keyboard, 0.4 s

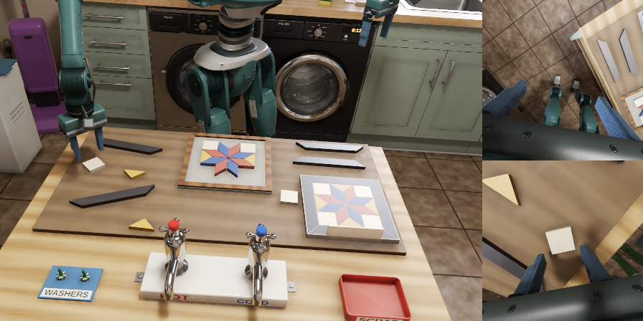R -379 683 897, -1 100 0, -73 0 -68, 55. L 423 436 1192, 0 100 0, -72 0 -69, 110. Base. Camera 1546, 3 61 79, 100 -5 0

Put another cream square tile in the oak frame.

R> d5 f20 s6 l1
